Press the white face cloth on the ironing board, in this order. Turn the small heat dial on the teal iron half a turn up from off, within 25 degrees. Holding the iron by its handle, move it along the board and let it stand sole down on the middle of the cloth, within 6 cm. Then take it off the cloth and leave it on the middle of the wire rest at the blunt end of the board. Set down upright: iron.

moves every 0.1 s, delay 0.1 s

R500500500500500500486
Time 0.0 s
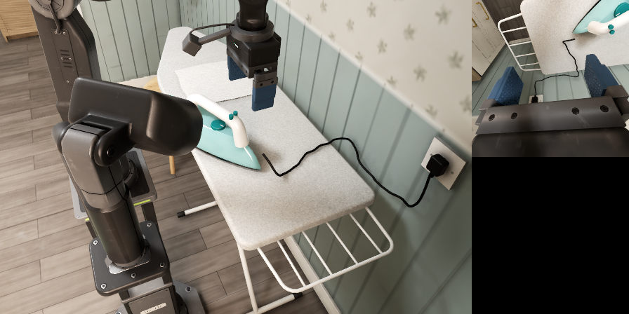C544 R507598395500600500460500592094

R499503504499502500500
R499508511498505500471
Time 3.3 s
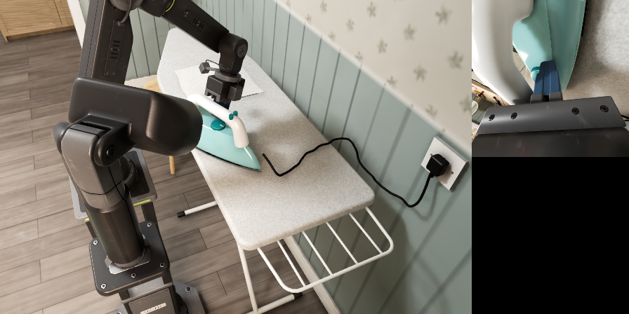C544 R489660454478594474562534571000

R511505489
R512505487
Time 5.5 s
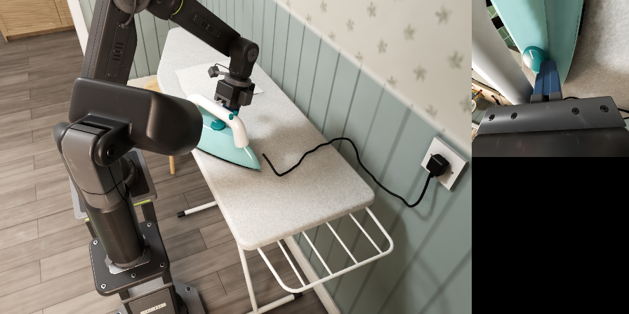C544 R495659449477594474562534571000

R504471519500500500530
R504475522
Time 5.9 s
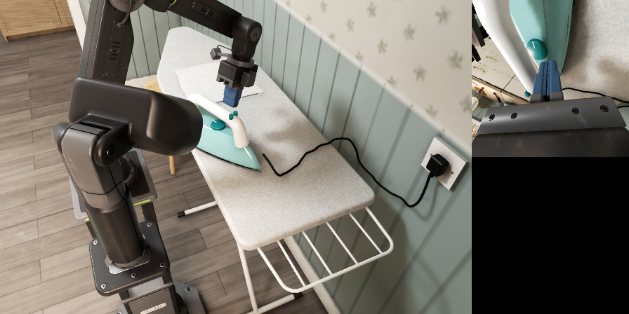C544 R497647457478594474562534571008

hold
R500500501
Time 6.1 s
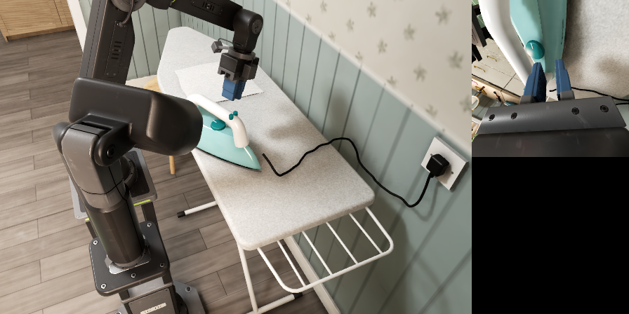C544 R497646459477594474562534571026

hold
hold
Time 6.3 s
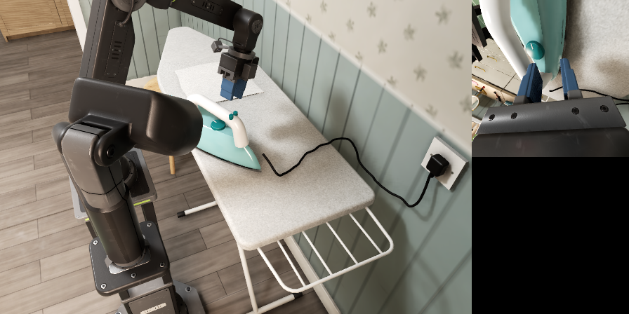C544 R497646459477594474562534571030

hold
R497497495503499497526
R494495489507499494534
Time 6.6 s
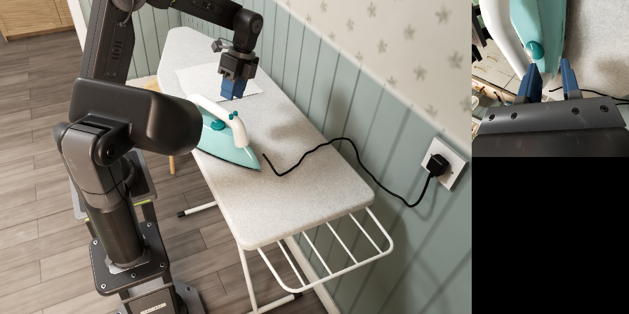C544 R497646459478594475562534571030

R490493483511499490500
R487494479514499488500
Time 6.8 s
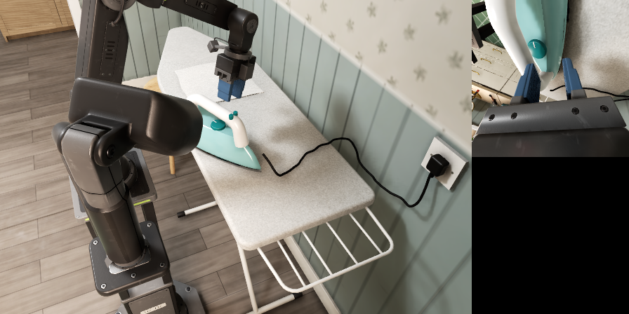C544 R496645456483597480563526573041

R486502479514500488500
R487511482511500491500
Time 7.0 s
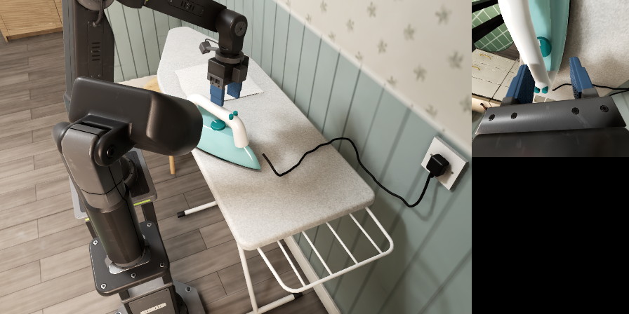C544 R493643452492599491564512576059

R491518488507500494500
R495521494
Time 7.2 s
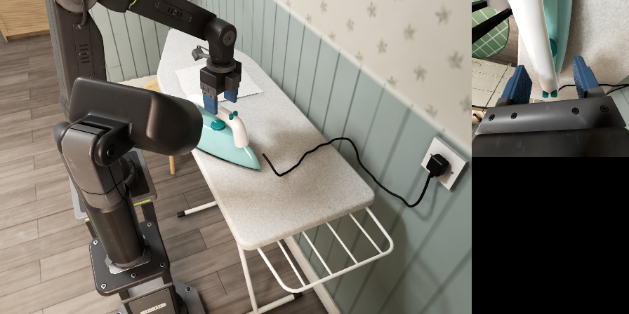C544 R490648448499600499565501576064

R498519498501500499500
R500513500
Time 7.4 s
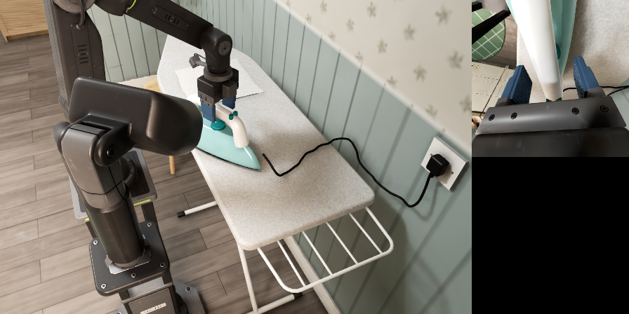C544 R490651447500600500565501576064

R500506500
hold
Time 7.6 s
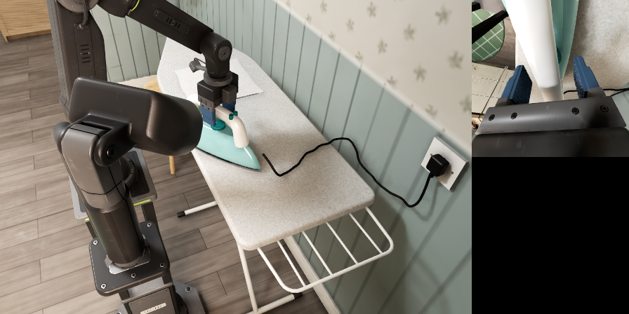C544 R490653447500600500565500576064

R500501500
hold
